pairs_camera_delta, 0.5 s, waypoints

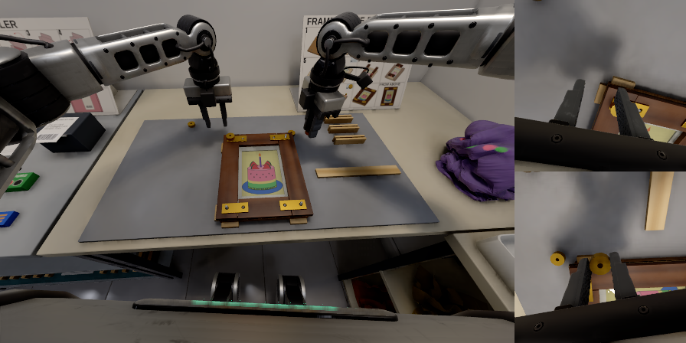R 148 -117 476, 1 60 80, 23 78 -58, 25. L -122 -148 515, 0 60 80, 99 -9 7, 38. Base. Head 2 53. Camera 408, 0 -60 -80

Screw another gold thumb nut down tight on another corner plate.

R: position x=-35 y=+126 z=-93 rotation rx=-0.3 ry=-16.6 rz=-21.8 grip=-25 | L: position x=-65 y=-35 z=+28 rotation rx=-0.1 ry=-17.7 rz=-23.1 | head pan=-0.1 tilt=-0.1
